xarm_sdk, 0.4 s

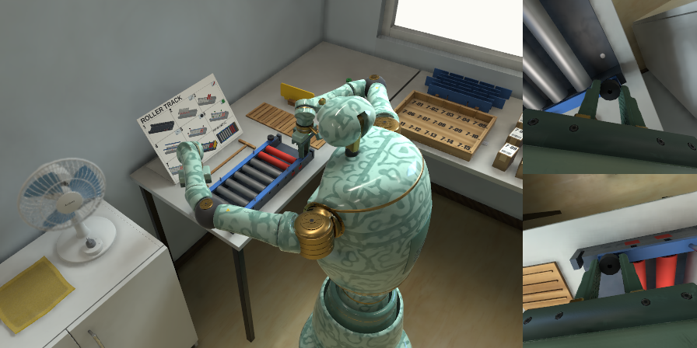R 417 -289 871, 0 0 -100, 8 100 0, 29. L 634 121 873, 1 0 -100, 72 69 0, 28. Base. Camera -208 875 1998, 43 -59 -69, -83 -55 -5
right.set_servo_cartesian([416.6, -288.5, 870.6, 179.9, 0.1, 175.5])
right.set_gripper_position(223)
left.set_servo_cartesian([633.6, 121.2, 872.7, 179.9, 0.3, 133.6])
left.set_gripper_position(218)
base.move(0.0, 0.0, 0.0)

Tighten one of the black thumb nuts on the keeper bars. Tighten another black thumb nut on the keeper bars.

right.set_servo_cartesian([416.3, -288.3, 870.1, 180.1, 0.0, 131.4])
right.set_gripper_position(8)
left.set_servo_cartesian([634.1, 121.2, 872.1, 179.7, 0.4, 89.3])
left.set_gripper_position(10)
